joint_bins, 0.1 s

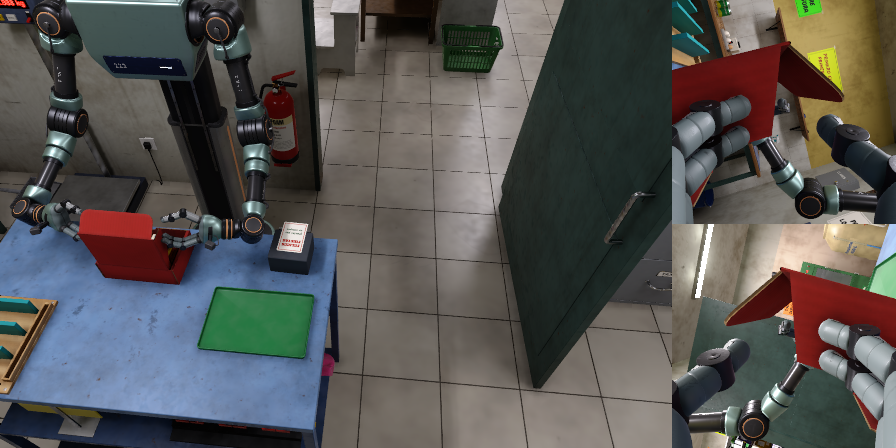R joints 9 13 64 118 -85 56, 503 -129 206, 26 94 21, 31 13 -94, 47, tips 0 -32 145, 12 31 147, -12 32 146. L joints 10 11 62 117 -85 57, 506 114 204, 26 -94 22, -28 14 95, 45, tips 0 31 146, 12 -30 147, -12 -32 147. Torso joints 881. Base. Camera 1318 689 1248, -64 -8 -77, -10 99 -2

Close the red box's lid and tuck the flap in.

126 128 133 128 133 144 104 128 128 128 128 128 128 128 128 128 125 129 134 127 134 144 102 128 128 128 128 128 128 128 127 128 128 128 128 128
